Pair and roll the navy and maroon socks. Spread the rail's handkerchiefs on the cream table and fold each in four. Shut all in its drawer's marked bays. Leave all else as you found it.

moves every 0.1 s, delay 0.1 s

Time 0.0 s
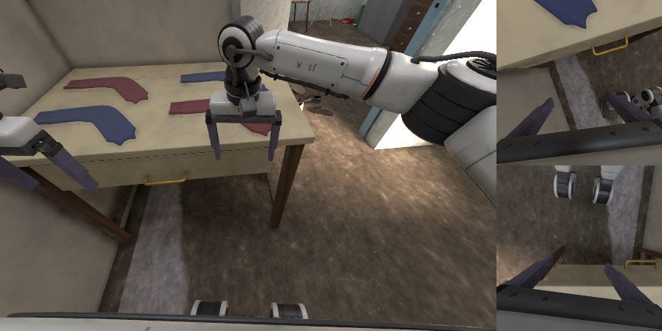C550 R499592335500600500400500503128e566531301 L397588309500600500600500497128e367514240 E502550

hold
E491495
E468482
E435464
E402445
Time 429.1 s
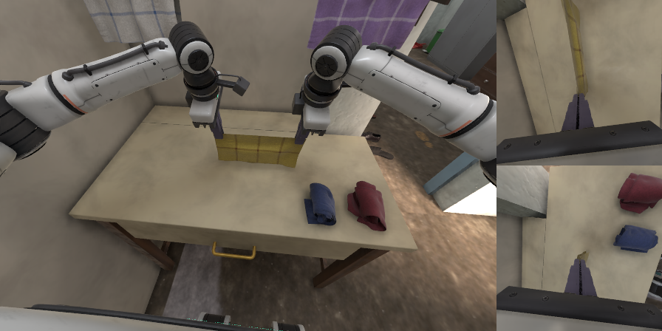C549 R539590353503595531489531405002e595543288 L480590360504595530489531405002e413539303 E506549

R501504496 L499504497
R500507493501500499500 L499508493501500501500
R500510492502501499500 L498510491502500501500
R500511491502501499500 L498511491503500500500
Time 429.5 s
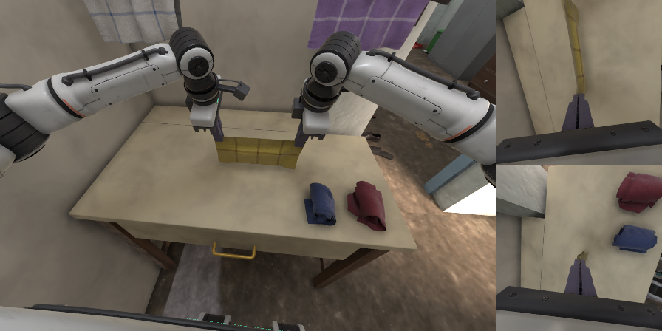C549 R539592351504595532490532406002e596544287 L480592358503595532489532406002e412540303 E506549

R500512490502500499500 L498512491503499500500
R500513489503500499500 L498513489503499500500
R500514488504500500500 L498513488503500500500
R500514488504500500500 L497514488504500500500
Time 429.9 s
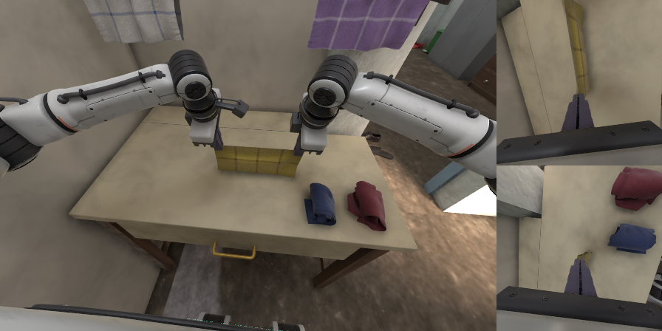C549 R538597347505593536489536407002e598547285 L480597353504593536490537407002e408543301 E506549

R500515487504500499500 L498515488504500500500
R499516487504500499500 L497516487504500500500
R499516487505500499500 L497516486505500500500
R500516486505500499500 L498516486505500500500
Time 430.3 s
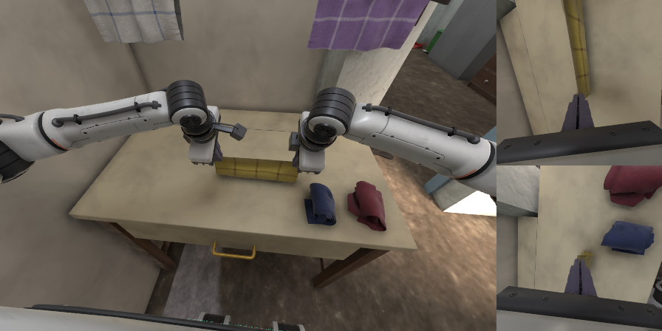C549 R538603341505590543490543410002e602551282 L479603348505590542490543410002e404547299 E506549

R500516485504501499500 L498517486504500500500
R499516485504501499500 L497516486504499500500
R499516485504500499500 L497516485504499500500
R499515485504500499500 L497516485504500500500e494508494
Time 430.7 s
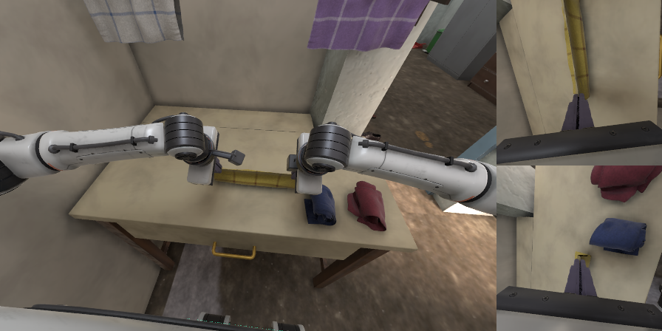C549 R537610335506587549490549414002e604556279 L478610342505587549491549413002e401551296 E506549

R499515485504500499500 L497515485505500500500e494507494
R499514485504500499500 L497514485505500500500
R500513485504500499500 L498513485504500500500
R500513485504500499500 L498513486504500500500
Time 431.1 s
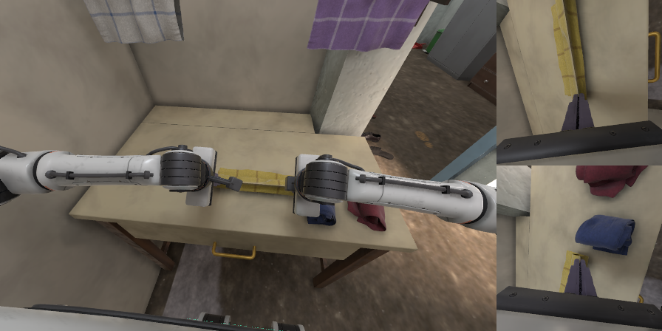C549 R536616329506584554491555417002e605561277 L477616335506583555491555417002e399555293 E506549

R500512486504500499500e501507496 L497512487504499500500
R499510487504500499500e500507497 L497510487503499500500
R499508487504501499500e499507498 L497509487503500500500
R500506488503501500500e499507497 L497507488504500500500
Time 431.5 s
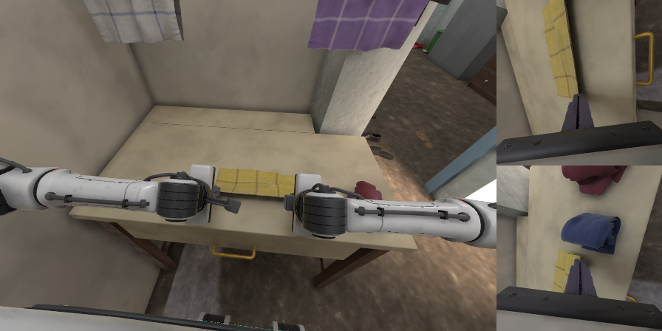C549 R536621323507580560491560421002e606564274 L477620329507580559491560420002e398559291 E506549

R500504489503500499500 L498505489504500500500
R500503490503500499500 L498503491503500500500
R500502494 L498502494502499501500
hold
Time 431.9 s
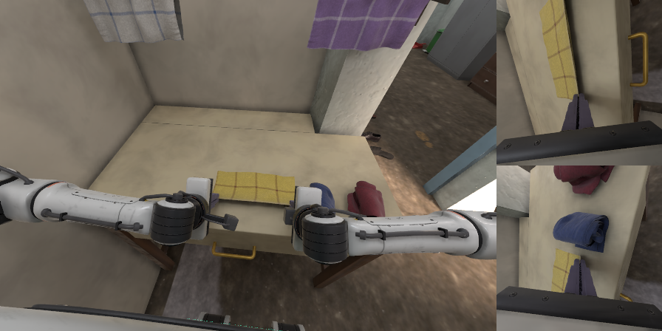C549 R535622318507577563491564424002e605567273 L476622325507577564491564424002e397562289 E506549

hold
hold
R501499499501500500510 L499499500500500500510
R501498499501500500515 L499498499500500500515
R500498498 L498498499
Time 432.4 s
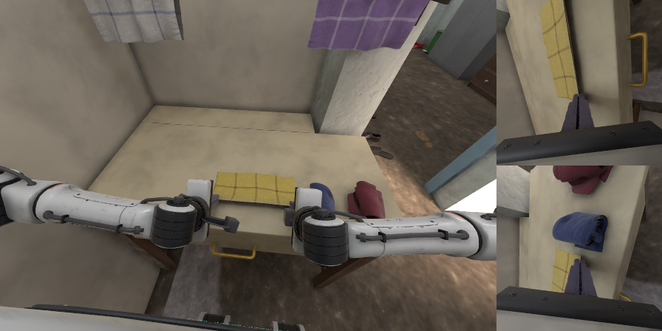C549 R535622318507577564491564424002e605567273 L476622324507577564492564424002e397563289 E506549

R500498498500500499522 L498498499500500500522
R499498498 L500497498
R499498499500500500500 L500498498
hold
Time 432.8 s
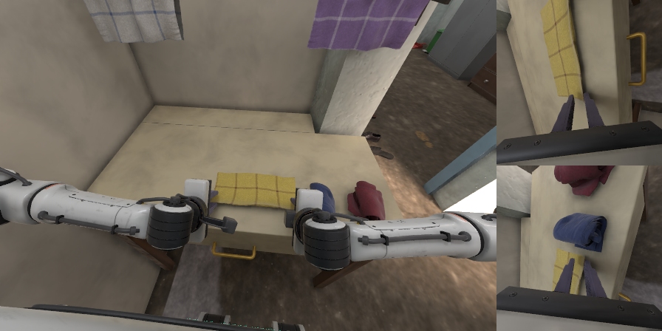C549 R535621317508576564492565424024e605567273 L476621324507577564492564424024e397562289 E506549

hold
R500500499
hold
L501499500
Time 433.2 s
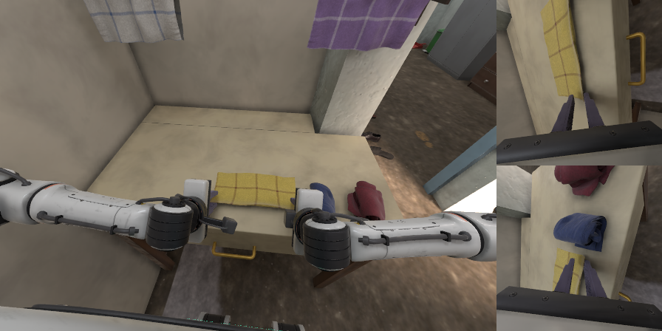C549 R535621317508576564492565424024e605567273 L476621323507577564492564424024e397562289 E506549

R500496498499500500500 L501496498499500500500
R500493496497500500503 L501493495497500500503
R499490495496500501500 L500491494496500501500
R499490495496500501505 L500491495496500501505
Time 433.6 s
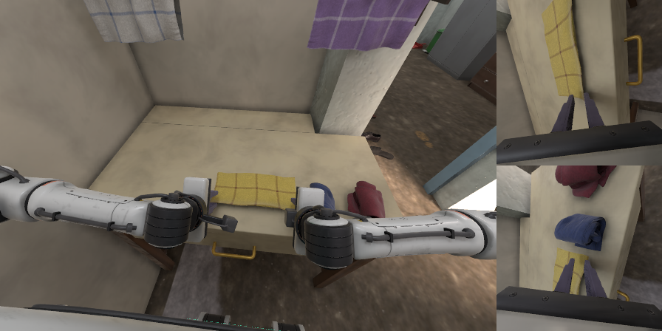C549 R535619315507578562491562422024e605566274 L476619322507578562491562422026e397562289 E506549

R500490496496500500500 L500491496496500500500
R500490496495501501500 L500490497496500500500
R499492497494503502500 L499489498497500501500
R499494498492505503505 L499489499498500502503
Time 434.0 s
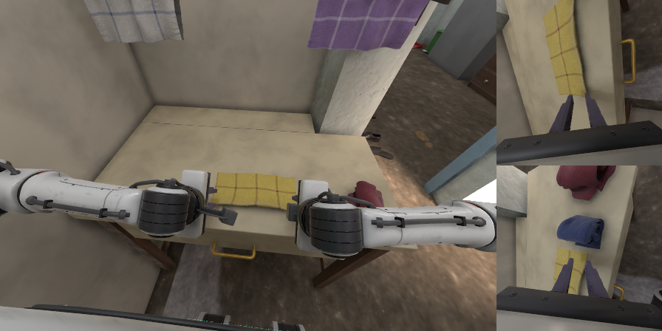C549 R535614314507582556489557418029e605564275 L476614320506582557491557419029e397559290 E506549

R499495500491507504500 L498489502499499502500
R498495502490509505500 L496490505
R497496503489510505500 L494489508500499501500e498490501
R496496504489511505505 L492489509500498502504e497489502
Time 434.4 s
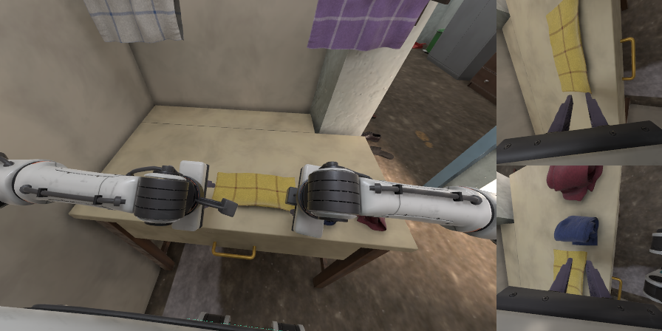C549 R534612314507590543476543413034e604563276 L475609322504583556490556418032e397556292 E506549

R495496505488511506500 L491489511501498502500e496489501
R493496506488511506500e492492509 L489489513501499502500e494491498
R492496508488512506500e492487511 L487489515501499502500e493491496
R491496509488512506505e493484511 L487490515500498502504
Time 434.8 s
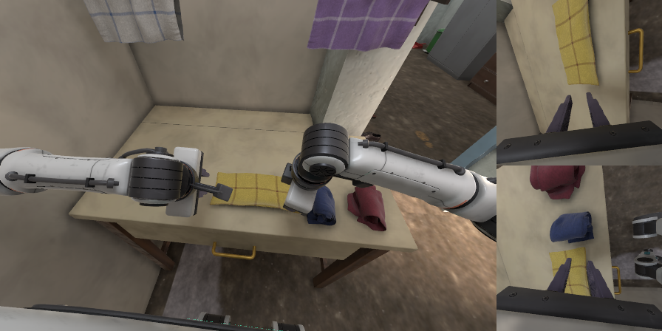C549 R531610316504597525458524412039e600561280 L470604327500582557490557418036e395552292 E506549

R491496509488512506500e491490509 L487489516500498502500
R490496509488512507503e489496507 L486489517501499502500
R489497509487512507500 L486489517501499502500
R489498508487512506503 L486489516501498502504
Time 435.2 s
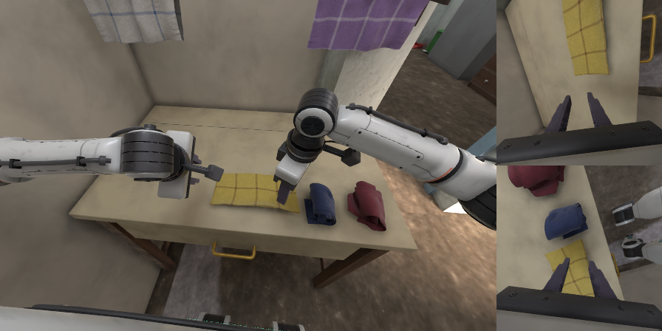C549 R527609320497600505441502419047e596557284 L464600334496582557491557418040e392548290 E506549

R489499507488512506500 L487489515501498502500
R489499507490512506500 L488489514501499502500
R489499507494514502500 L489489513501499502500
R490501508499517498500 L490489512502499501500
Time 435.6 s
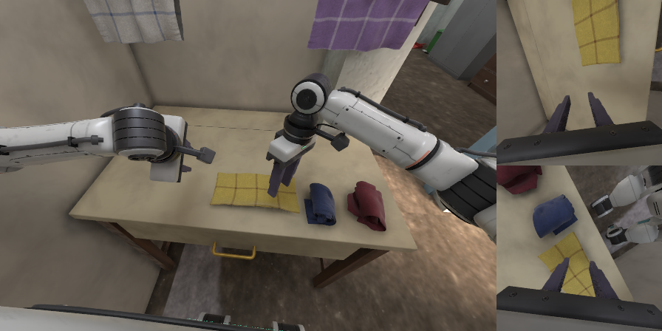C549 R522608323488599489427484433050e590558287 L459595341493581558491557419044e390545289 E506549

R491502508502518497500 L490489512502499501500
R491503508502517497503 L491489512502499501500
R491504508501517497500 L491490512502499501500
R490504508502517497500 L491490511502499501500
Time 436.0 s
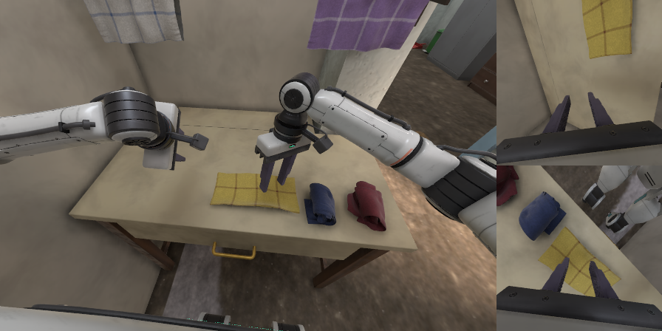C549 R518609327490599493412488455050e585558288 L455590346491579560491560420044e388543288 E506549

R490504507502516497500 L492490510502499501500
R491505506501515497500 L492491510
R491505506501514497500 L492492510502499501500
R491505506501514497500 L492492509
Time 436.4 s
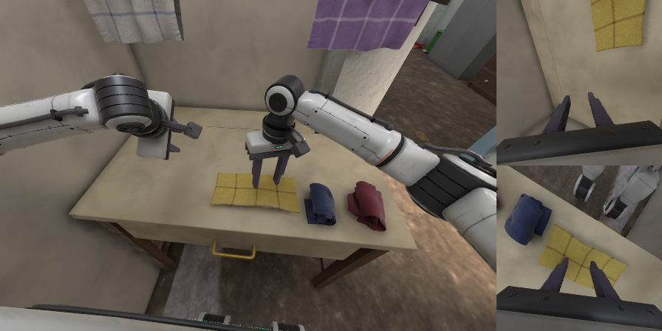C549 R514611330494600496403493478053e579559290 L451586351489578562491561421044e387541287 E506549

R491505505501513497500 L493492508502500501500
R492506505501512498503 L493492508
R492506504501511498500 L494493508501499500500
R493505504501511498500 L495494507501499501500
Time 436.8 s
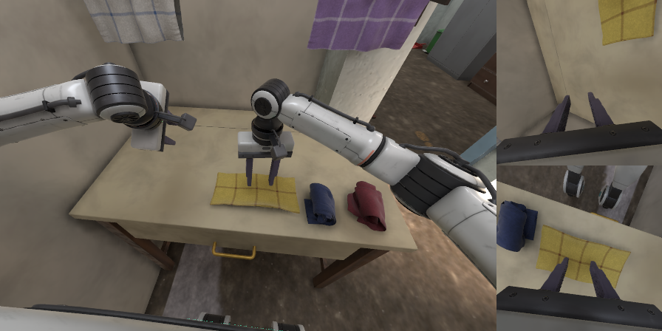C549 R510614332497600499400497497053e573559291 L448583355488576564491563423044e386540286 E506549

R493504503501510498500 L496495506
R494504503501508498500 L496495505501500500500
L497497503501500500500
R499501501500501500500
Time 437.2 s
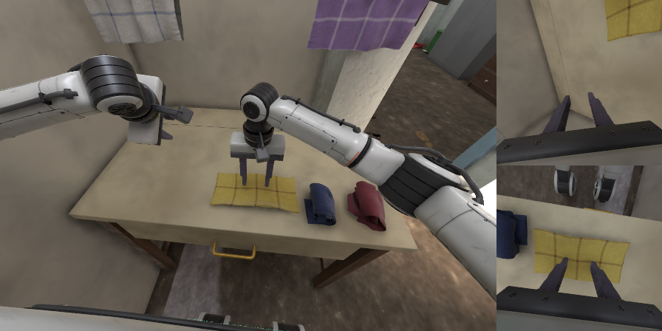C549 R507615334500600500401500511056e568559292 L446580357487575565491564424044e386539286 E506549

hold
hold
hold
hold
R501504500
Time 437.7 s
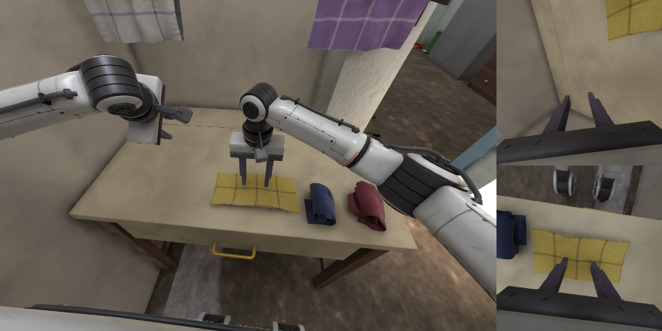C549 R507615334500600500401500511056e568560292 L446580357487575565491564424044e385539286 E506549

R501509500
R501512501
R501513501501499500500
R500512501e502502499
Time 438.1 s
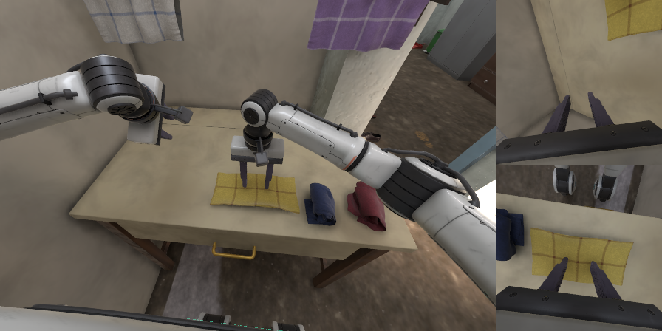C549 R508619334500600500401500511056e568561291 L446580357487575565491564424044e385539286 E506549

R500511501
R500508501
R500507499
R500505500
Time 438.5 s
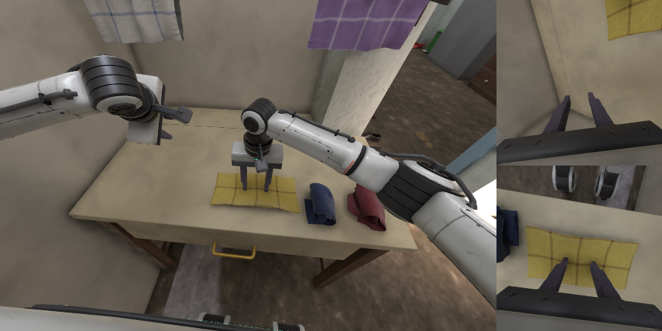C549 R508624334500600500401500510056e569562291 L446580357487575565491564424044e385539286 E506549

R500504500
R500503500
R500502500
R500503500
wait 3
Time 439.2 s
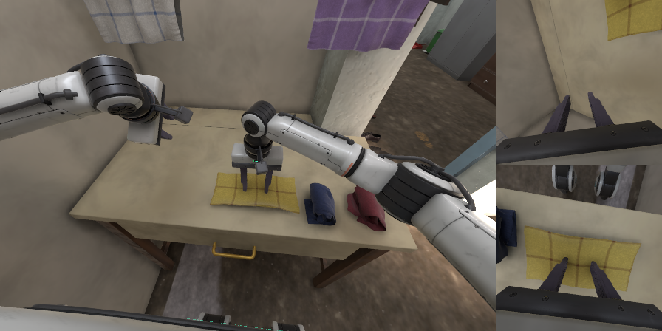C549 R508625334500600501401500510056e568563290 L446580357487575565491564424044e385539286 E506549

R500503500500500500490
hold
hold
hold
R500504500500500500490
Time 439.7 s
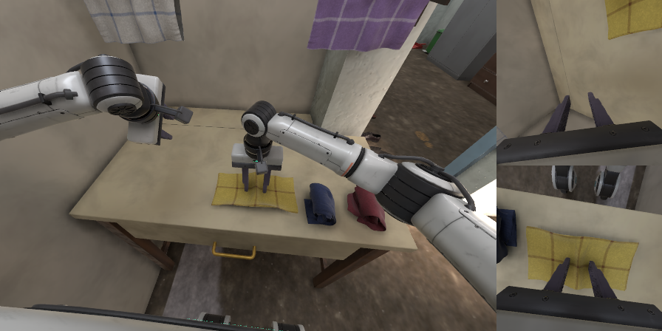C549 R508625334500600501401500510046e568563290 L446580357487575565491564424044e385539286 E506549

hold
R500504500500500500490
hold
R501504499500500500490
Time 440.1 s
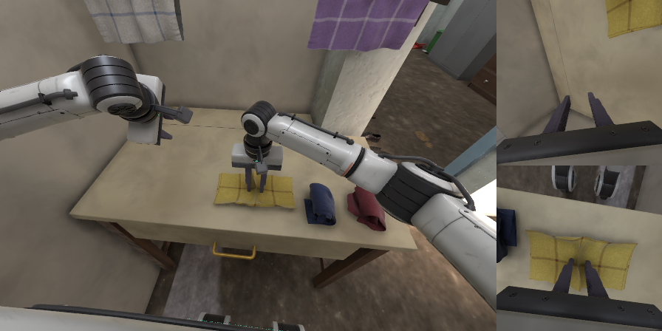C549 R507625335500600501401500510028e568563290 L446580357487575565491564424044e385539286 E506549

hold
hold
R500504500499500500491
hold
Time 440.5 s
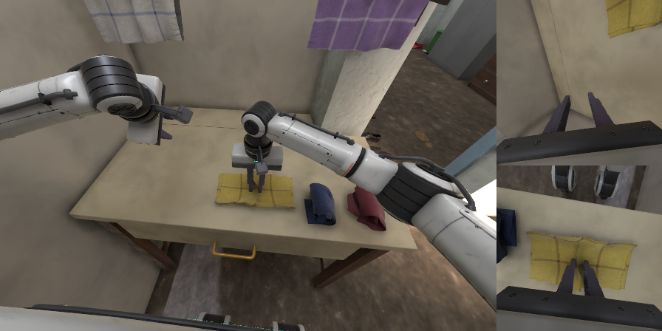C549 R507625334500600501401500510010e569563290 L446580357487575565491564424044e385539286 E506549

hold
R501504499500500500495
R501504499500500500495
hold
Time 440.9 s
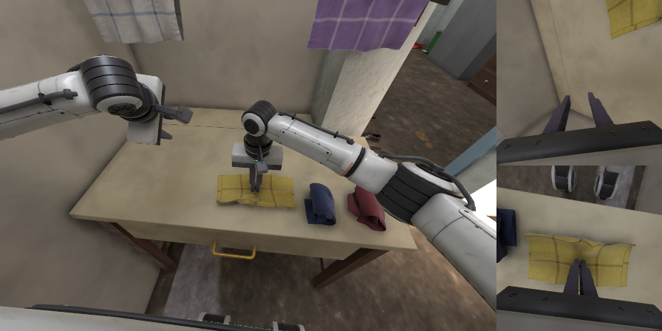C549 R507625335499600501401499510004e568563290 L446580357487575565491564424044e385539286 E506549

hold
hold
R501505499500500499490
hold
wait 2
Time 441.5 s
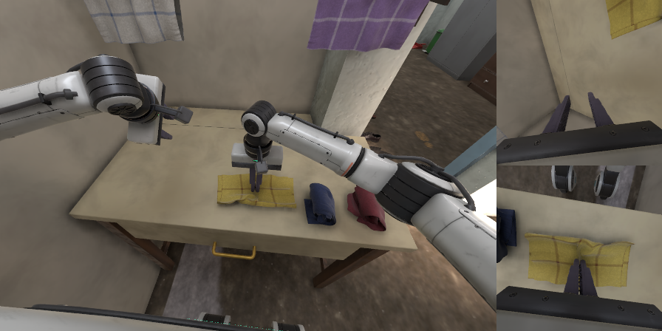C549 R507625335500600501401500510003e568563290 L446580357487575565491564424044e385539286 E506549

R501505499
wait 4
R501499499
R501493499
R501487499499499500500
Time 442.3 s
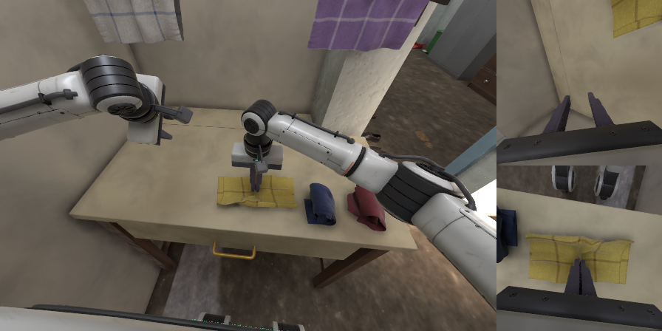C549 R508624334500600500401500510002e568563290 L446580357487575565491564424044e385539286 E506549

R500481500
R500478500
R500478499
R500476500
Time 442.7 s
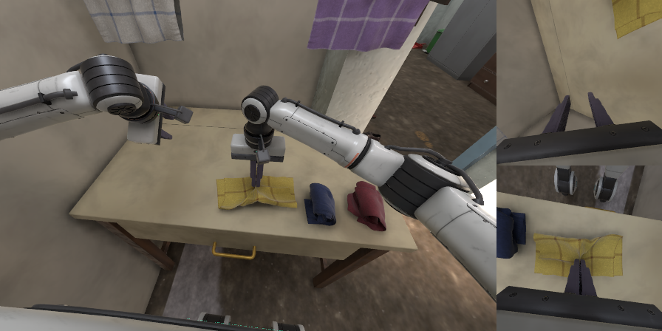C549 R508616334500600500400500509002e569560291 L446580357487575565491564424044e385539286 E506549

R500476500
R500476500e499485505
R500475500e500480506
R500476500e502478505
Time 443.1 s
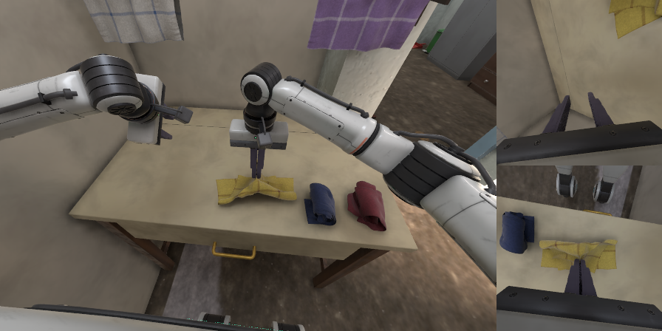C549 R508605334500600500400500509002e569554293 L446580357487575565491564424044e385539286 E506549

R500477500e503476504
R500479500e501477504
R500481500e501483502
R500484500e499486502
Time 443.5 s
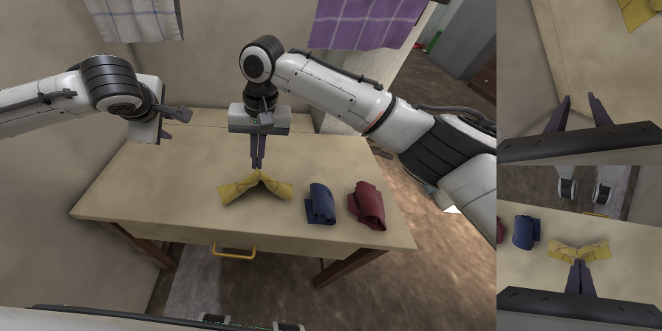C549 R508595334500600500400500509002e570544295 L446580357487575565491564424044e385539286 E506549

R500486500e498487502
R500493500e500491501
Re501498500
hold
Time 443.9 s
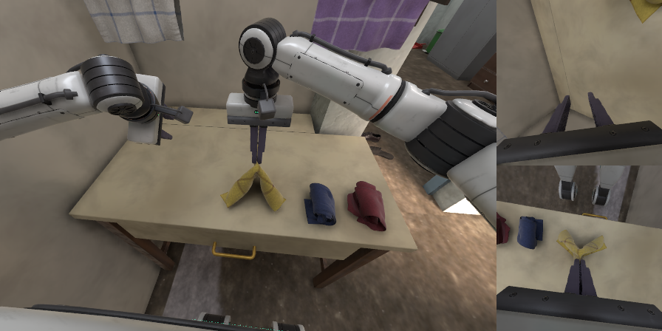C549 R508590334500600500400500509002e570539295 L446580357487575565491564424044e386539286 E506549

hold
hold
R500500500
hold
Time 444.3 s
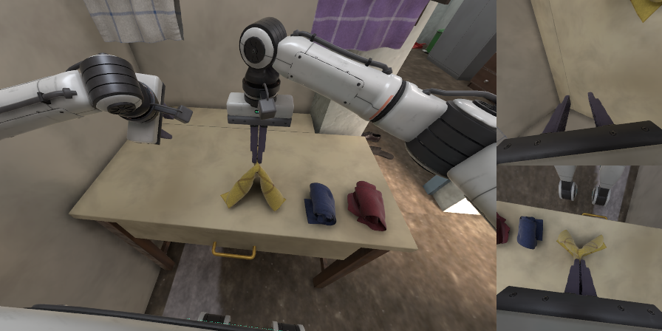C549 R508590334500600500400500509002e570539295 L446580357487575565491564424044e385539286 E506549

hold
hold
hold
R500505500
R500511500
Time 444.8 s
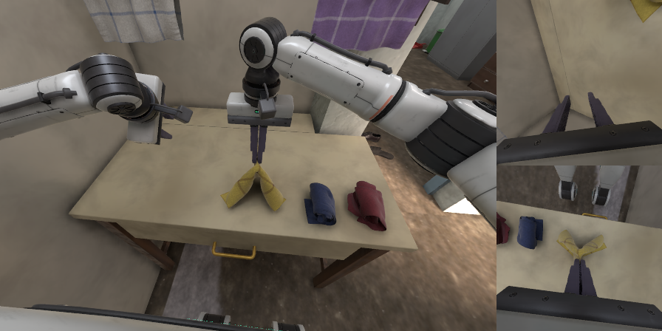C549 R508590334500600500400500509002e570539295 L446580357487575565491564424044e385539286 E506549

R500515501
R500517501
R501519501
R501521501
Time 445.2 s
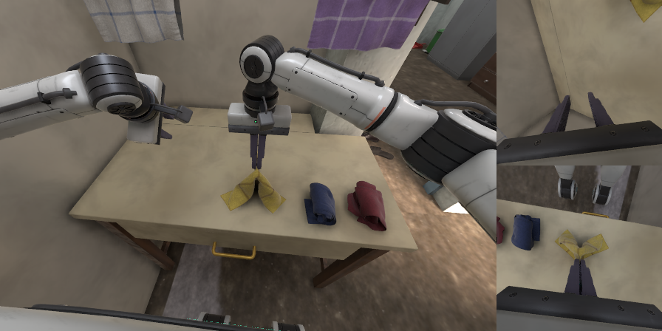C549 R508597334500600500400500509002e570542295 L446580357487575565491564424044e385539286 E506549

R500523501501500499500
R500523501
R500523501500500500500
R501523501
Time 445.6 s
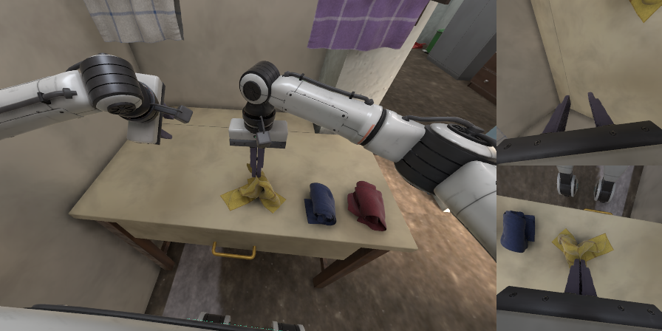C549 R508607335501600500400501509002e570547294 L446580357487575565491564424044e386539286 E506549

R500522501
R500521501
R500520502
R500518501
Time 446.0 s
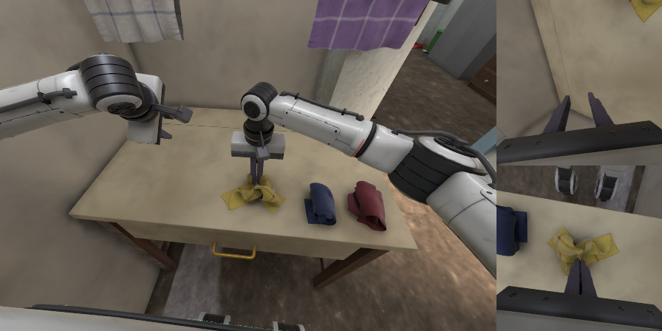C549 R508617335501600500400501509002e570552293 L446580357487575565491564424044e385539286 E506549

R500515501
R500512501
R500507501
hold
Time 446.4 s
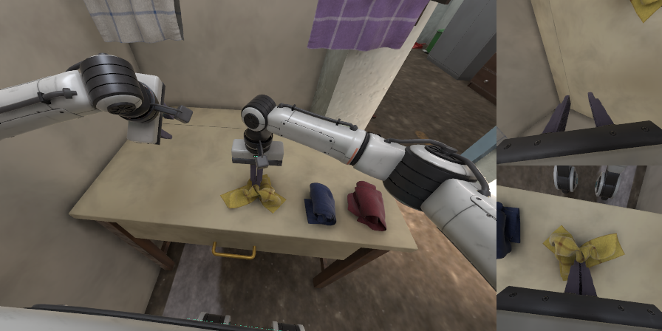C549 R508623336501600500400501509002e569556293 L446580357487575565491564424044e385539286 E506549

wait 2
R500500500500500500510
R500500500500500500516
R500499500
Re502497500
R500499500
hold
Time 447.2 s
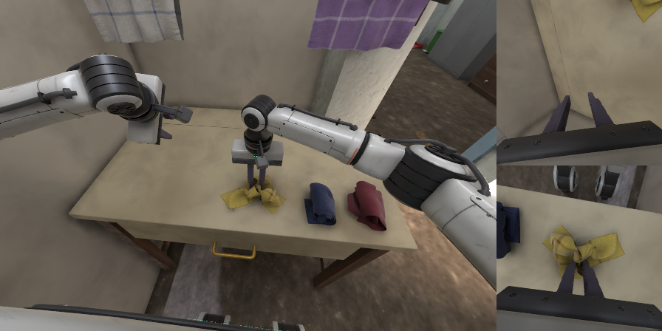C549 R508623336500600500400500509018e569555293 L446580357487575565491564424044e385539286 E506549

hold
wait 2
R500494500500500501500 L501501500500499499500
R500488500 L501501499500497497500
R501484500 L501502498500497496500
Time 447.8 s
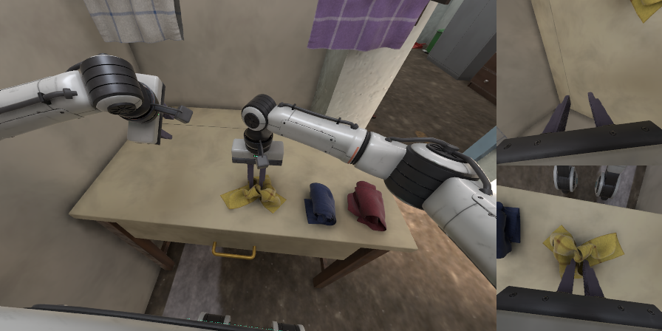C549 R508622336500600500400500509018e570555293 L446580357487575565491564424044e386539286 E506549

R500483501500500500503 L502503498499497496500
R500482501 L502503498499496496500
R500483500500500500504 L503503499500496496500
R500485501 L503503498500496495500
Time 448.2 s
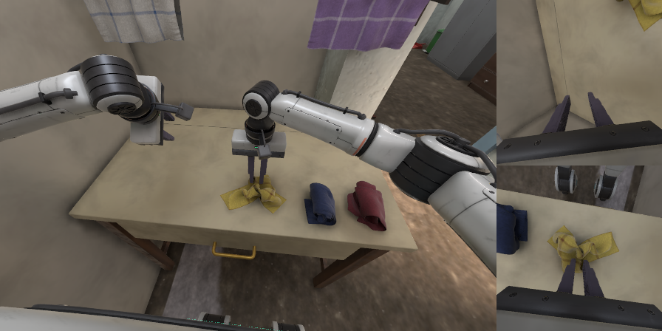C549 R508614336500600500400500509018e570552294 L447581356488577563500564423044e386540286 E506549

R500488501 L504503498499495495500
R501492501499502500500 L504505498498492495500
R502495501499503500504 L505506497497489495500
R504497501500504500500 L505507496495487495500
